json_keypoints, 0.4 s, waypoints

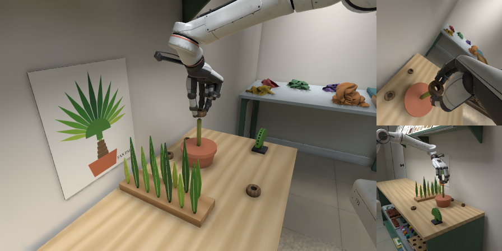R 659 -299 1032, 0 -1 -100, -25 -97 1, 47, tips 22 32 176, 34 101 178, 9 101 178, -14 61 79, -31 59 72. Base. Camera 490 480 1315, 24 -88 -40, -96 -26 -1
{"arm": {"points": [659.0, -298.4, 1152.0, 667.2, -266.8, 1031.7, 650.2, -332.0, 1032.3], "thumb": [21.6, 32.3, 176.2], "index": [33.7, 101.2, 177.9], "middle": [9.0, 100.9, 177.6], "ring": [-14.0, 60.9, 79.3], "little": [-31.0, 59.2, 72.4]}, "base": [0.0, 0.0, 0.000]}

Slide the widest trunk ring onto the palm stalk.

{"arm": {"points": [659.1, -298.4, 1146.0, 665.9, -272.9, 1026.0, 652.7, -324.0, 1026.0], "thumb": [22.5, 45.5, 173.4], "index": [32.7, 93.8, 176.0], "middle": [8.9, 93.5, 175.7], "ring": [-14.4, 60.5, 79.5], "little": [-30.0, 58.3, 74.0]}, "base": [-0.2, 0.1, 0.000]}
